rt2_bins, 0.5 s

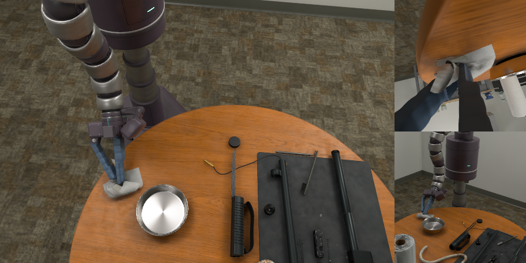R 496 -361 22, 69 -43 -59, 60 79 12, 2. Camera 908 -385 873, -40 33 -86, 62 79 1

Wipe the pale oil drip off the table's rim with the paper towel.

0 100 122 127 130 130 119 255
